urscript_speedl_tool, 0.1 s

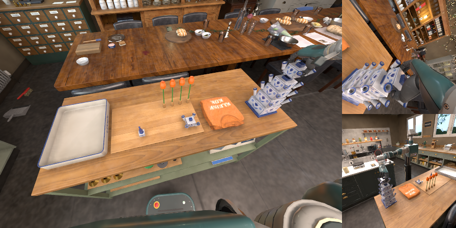R 587 347 511, 31 93 19, -29 -10 95, 54, tips 16 12 124, 24 81 125, 6 81 125, -10 43 56, -22 42 51. Base. Camera 642, 0 81 59, 100 0 0

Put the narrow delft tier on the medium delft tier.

speedl(in_tool([0.003, 0.005, -0.001, 0.00, 0.00, 0.00]), a=5)
rq_move(151)
set_thumb([0.000, 0.000, 0.000])
set_index([0.000, 0.000, 0.000])
set_middle([0.000, 0.000, 0.000])
set_ring([0.000, 0.000, 0.000])
set_little([0.000, 0.000, 0.000])
set_base([0.000, 0.000, 0.00])
